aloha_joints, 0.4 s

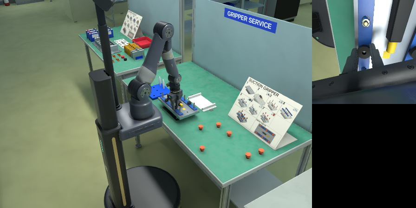R joints -10 38 124 0 18 81, 332 49 91, 0 0 -100, 95 33 0, 27. Torso joints 582. Base. Camera -480 -1325 1140, 37 76 -54, 88 -47 -5
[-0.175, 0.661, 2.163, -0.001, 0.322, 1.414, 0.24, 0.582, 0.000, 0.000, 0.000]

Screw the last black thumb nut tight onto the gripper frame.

[-0.171, 0.662, 2.167, -0.007, 0.309, 2.330, 0.00, 0.582, 0.000, 0.000, 0.000]
